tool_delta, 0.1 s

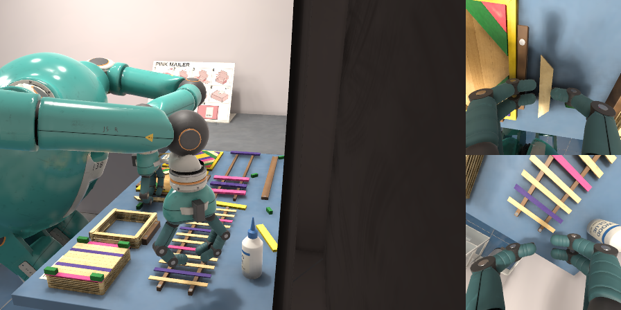R -69 402 555, 1 100 1, 88 -1 48, 20, tips 0 -19 129, 12 18 131, -12 18 131. L -219 469 927, 1 100 6, -11 7 -99, 20, tips 0 19 129, 12 -18 131, -12 -18 131. Base. Camera 1272, 0 34 94, 100 0 0

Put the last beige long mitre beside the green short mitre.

R500500500500500500501t500500500i500499500m500500500 L500500500500500500493t500495500i500505500m500505500 B500500500
